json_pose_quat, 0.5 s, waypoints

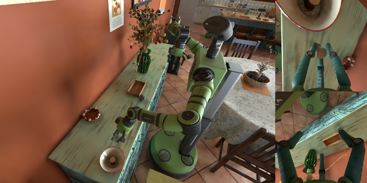R 255 -1 343, 0 0 -100, 0 100 0, 102. L 461 538 66, 36 30 -88, 63 62 47, 30. Camera 237 922 830, 22 -73 -65, -94 -34 7
{"right": {"position": [0.255, -0.001, 0.343], "rotation": [0.000, 0.000, 1.000, 0.000], "gripper": 0.102}, "left": {"position": [0.461, 0.538, 0.066], "rotation": [0.110, 0.380, 0.893, 0.214], "gripper": 0.030}}

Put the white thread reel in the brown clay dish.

{"right": {"position": [0.256, -0.001, 0.342]}, "left": {"position": [0.634, 0.453, 0.106], "rotation": [0.185, 0.510, 0.795, 0.271], "gripper": 0.000}}
